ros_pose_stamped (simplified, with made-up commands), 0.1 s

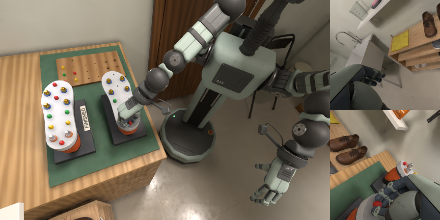R 512 -307 188, 0 0 -100, 77 -64 0, 7, tips 14 28 104, 21 48 105, 6 47 105, -8 35 49. L 545 137 249, 0 0 -100, -100 0 0, 81, tips 13 10 103, 18 -89 104, 3 -89 105, -11 -90 102. Base. Camera 750 -158 737, -53 -8 -84, -38 91 15
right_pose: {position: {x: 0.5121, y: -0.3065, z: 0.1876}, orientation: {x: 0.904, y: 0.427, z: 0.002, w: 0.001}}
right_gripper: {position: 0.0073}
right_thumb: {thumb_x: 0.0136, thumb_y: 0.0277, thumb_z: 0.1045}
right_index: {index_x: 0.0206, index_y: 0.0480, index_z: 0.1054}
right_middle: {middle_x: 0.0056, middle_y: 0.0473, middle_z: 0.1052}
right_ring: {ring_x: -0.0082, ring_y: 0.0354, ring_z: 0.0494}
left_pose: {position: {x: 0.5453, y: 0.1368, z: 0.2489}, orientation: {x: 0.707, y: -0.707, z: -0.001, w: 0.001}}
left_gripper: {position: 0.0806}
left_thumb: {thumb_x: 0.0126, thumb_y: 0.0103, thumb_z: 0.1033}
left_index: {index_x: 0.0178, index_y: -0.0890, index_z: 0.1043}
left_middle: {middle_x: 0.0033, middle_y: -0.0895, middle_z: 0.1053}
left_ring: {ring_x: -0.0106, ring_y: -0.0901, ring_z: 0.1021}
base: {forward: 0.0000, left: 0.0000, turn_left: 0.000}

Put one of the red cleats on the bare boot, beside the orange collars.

right_pose: {position: {x: 0.5122, y: -0.3066, z: 0.1859}, orientation: {x: 0.904, y: 0.427, z: 0.002, w: 0.001}}
right_gripper: {position: 0.0046}
right_thumb: {thumb_x: 0.0136, thumb_y: 0.0281, thumb_z: 0.1044}
right_ring: {ring_x: -0.0082, ring_y: 0.0354, ring_z: 0.0493}
left_pose: {position: {x: 0.5455, y: 0.1367, z: 0.2488}, orientation: {x: 0.707, y: -0.707, z: 0.000, w: 0.000}}
